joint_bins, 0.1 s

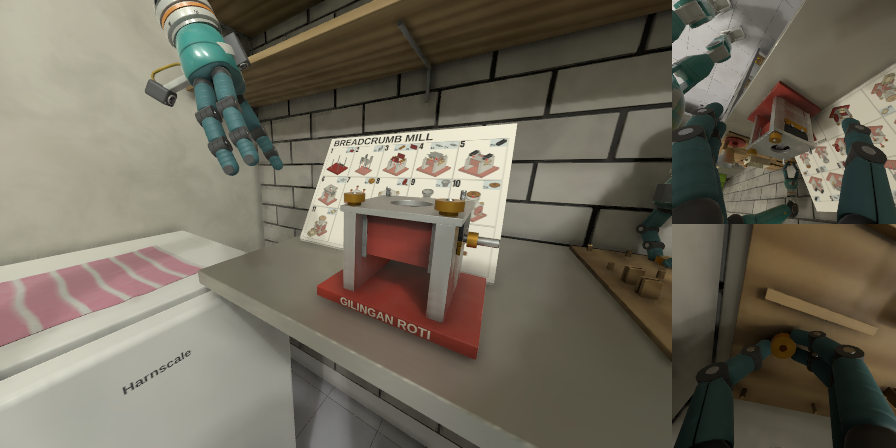R joints 77 93 -103 44 -52 74 -7, 347 -737 26, -2 2 -100, -84 54 2, 19, tips 0 -21 145, 12 15 146, -12 15 146. L joints 107 33 -72 63 -61 84 34, 515 -44 196, -14 -40 -91, 94 -34 0, 126, tips 0 75 146, 12 -74 146, -12 -74 147. Torso joints 480. Base. Head -20 14. Camera 196 -32 184, 91 -33 -24, -34 -94 0

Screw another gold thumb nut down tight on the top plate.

131 130 128 131 125 129 128 6 128 128 128 128 128 128 128 128 128 128 128 128 128 128 128 128 255 128 128 128 128 128 128 128 128 128 128 128 128 128 128 128
